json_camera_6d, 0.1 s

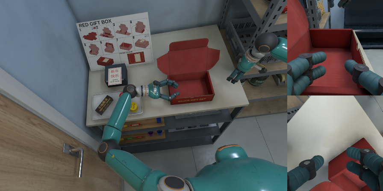R 427 -95 891, -7 42 91, -56 73 -38, 32, tips 0 -25 145, 12 24 147, -12 24 147. L 165 -30 962, 99 -4 16, 11 90 -42, 26, tips 0 22 146, 12 -21 146, -12 -21 146. Base. Camera 929, -12 -47 -87
{"right": {"position": [0.427, -0.095, 0.891], "rotation": [0.823, 0.536, -0.186, -0.564, 0.735, -0.378], "gripper": 0.032, "thumb": [0.000, -0.025, 0.145], "index": [0.012, 0.024, 0.147], "middle": [-0.012, 0.024, 0.147]}, "left": {"position": [0.165, -0.030, 0.962], "rotation": [0.122, -0.435, -0.892, 0.108, 0.900, -0.423], "gripper": 0.026, "thumb": [0.000, 0.022, 0.146], "index": [0.012, -0.021, 0.146], "middle": [-0.012, -0.021, 0.146]}, "base": [0.000, 0.000, 0.000]}

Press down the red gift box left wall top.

{"right": {"position": [0.426, -0.097, 0.892], "rotation": [0.823, 0.536, -0.186, -0.563, 0.734, -0.380], "gripper": 0.032, "thumb": [0.000, -0.025, 0.146], "index": [0.012, 0.024, 0.147], "middle": [-0.012, 0.024, 0.147]}, "left": {"position": [0.165, -0.023, 0.975], "rotation": [0.118, -0.479, -0.870, 0.101, 0.877, -0.469], "gripper": 0.026, "thumb": [0.000, 0.022, 0.146], "index": [0.012, -0.020, 0.146], "middle": [-0.012, -0.021, 0.147]}, "base": [0.000, 0.000, 0.000]}
